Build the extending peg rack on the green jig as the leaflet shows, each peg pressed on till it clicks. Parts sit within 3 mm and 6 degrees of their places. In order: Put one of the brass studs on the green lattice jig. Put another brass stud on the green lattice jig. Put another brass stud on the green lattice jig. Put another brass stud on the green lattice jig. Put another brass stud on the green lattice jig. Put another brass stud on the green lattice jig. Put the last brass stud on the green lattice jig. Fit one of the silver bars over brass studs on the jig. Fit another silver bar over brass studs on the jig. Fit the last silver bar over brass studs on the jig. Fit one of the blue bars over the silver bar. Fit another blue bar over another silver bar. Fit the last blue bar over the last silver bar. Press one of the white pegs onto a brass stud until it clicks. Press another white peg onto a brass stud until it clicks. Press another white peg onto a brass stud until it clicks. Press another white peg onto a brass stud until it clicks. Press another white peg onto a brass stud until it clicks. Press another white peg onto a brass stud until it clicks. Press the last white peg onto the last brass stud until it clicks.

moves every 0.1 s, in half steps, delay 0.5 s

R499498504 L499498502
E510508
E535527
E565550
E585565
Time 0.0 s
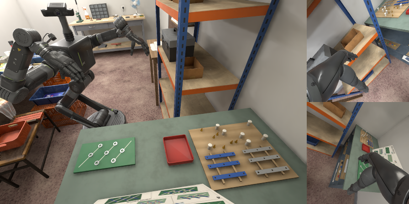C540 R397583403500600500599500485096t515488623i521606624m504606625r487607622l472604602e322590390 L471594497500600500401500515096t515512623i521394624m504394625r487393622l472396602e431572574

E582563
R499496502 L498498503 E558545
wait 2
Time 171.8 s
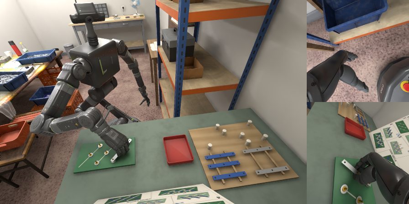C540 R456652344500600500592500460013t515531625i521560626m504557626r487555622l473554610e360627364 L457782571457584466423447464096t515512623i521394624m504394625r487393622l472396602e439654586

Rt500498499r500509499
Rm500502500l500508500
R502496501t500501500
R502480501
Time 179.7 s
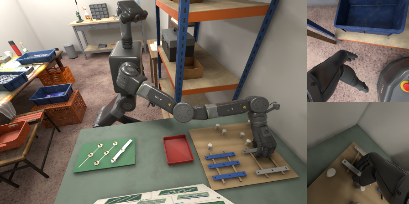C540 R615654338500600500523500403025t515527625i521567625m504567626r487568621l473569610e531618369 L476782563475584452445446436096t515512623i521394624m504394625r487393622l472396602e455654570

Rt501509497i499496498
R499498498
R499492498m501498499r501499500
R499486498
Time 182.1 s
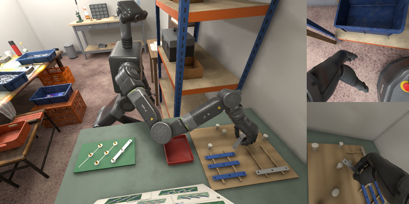C540 R594641347500600500581500441012t515533624i521561626m504559625r488556622l472556610e505626346 L476782563475584452445446436096t515512623i521394624m504394625r487393622l472396602e454654570

R454498519500458500500r500498499
R454500519502458499500
R454500519500458500500
R457500519501460502500
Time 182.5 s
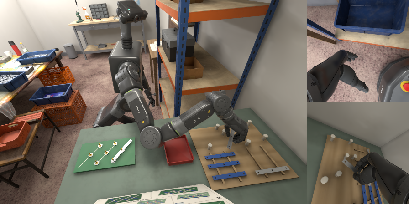C540 R586641350500600500593500463012t515533624i521561626m504559625r488556622l472556610e494626339 L476782563475584452445447436096t515512623i521394624m504394625r487393622l472396602e454654570

R472498513501474502500
hold
R500498500500498500500
hold
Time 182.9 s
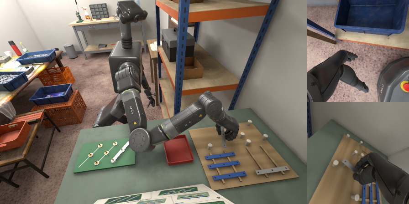C540 R576641354500600500600500494012t515533624i521561626m504559625r488556622l472556610e483623334 L476782563475584452445447436096t515512623i521394624m504394625r487393622l472396602e454654570

R502500499500500500500
hold
hold
B497501497
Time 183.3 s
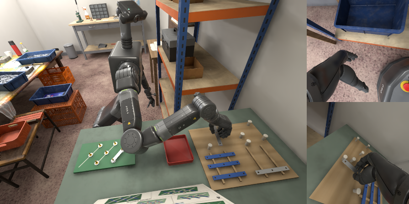C540 R570641356500600500599500513012t515533624i521561626m504559625r488556622l472556610e478622332 L476782563475584452445447436096t515512623i521394624m504394625r487393622l472396602e454654570

B490503487
B479506473
B467509459
R493492503 B457512447
B450515437
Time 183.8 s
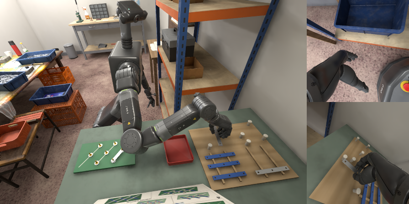C540 R570641356500600500599500513012t515533624i521561626m504559625r488556622l472556610e477622332 L476782563475584452445447436096t515512623i521394624m504394625r487393622l472396602e454654570

B444518429
B440520423
B439520422
B441519425
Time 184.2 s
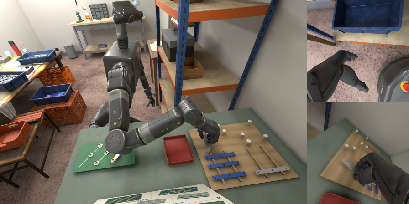C540 R551641349500600500600500504012t515533624i521561626m504559625r488556622l472556610e460622333 L475782563470584454439446441096t515512623i521394624m504394625r487393622l472396602e454654571

B444518429
B450516436
B458513446
B467510459
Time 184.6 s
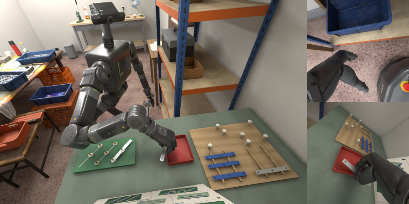C540 R501641339500600500599500483012t515533624i521561626m504559625r488556622l472556610e413622341 L472782564462584461428447455096t515512623i521394624m504394625r487393622l472396602e453654576

B478507472
B489503487
hold
hold
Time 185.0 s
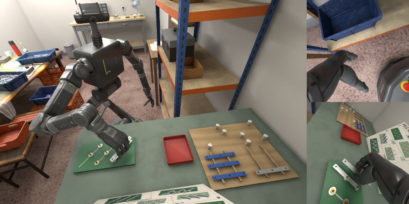C540 R453641340500600500593500464012t515533624i521561626m504559625r488556622l472556610e365622360 L469782566455584469421447470096t515512623i521394624m504394625r487393622l472396602e453654582

hold
hold
hold
hold
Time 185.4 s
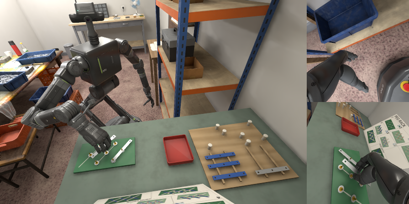C540 R437641342500600500591500458012t515533624i521561626m504559625r488556622l472556610e347622371 L468782567453584472419446476096t515512623i521394624m504394625r487393622l472396602e454654584

hold
R496516499500496500500
R491530496500494500500
R492536499500494500500
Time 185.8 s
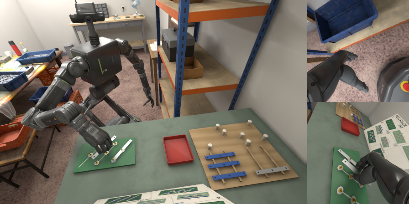C540 R438641342500600500591500458012t515533624i521561626m504559625r488556622l472556610e346622371 L469782567453584472419447476096t515512623i521394624m504394625r487393622l472396602e454654584

R496528499
hold
hold
hold
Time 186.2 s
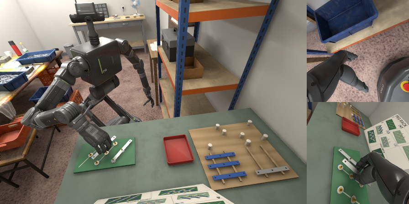C540 R437642342500600500591500459012t515533624i521561626m504559625r488556622l472556610e346622371 L469782567453584472419447476096t515512623i521394624m504394625r487393622l472396602e454654584

R502502501
R502506501
R504508501
R503506499
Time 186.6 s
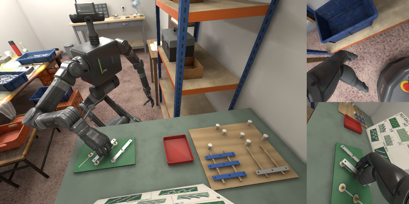C540 R436647341500600500592500461012t515533624i521561626m504559625r488556622l472556610e344624373 L469782567453584472419447476096t515512623i521394624m504394625r487393622l472396602e454654584

R503504499
R503506499
R502506501
R502506501
hold
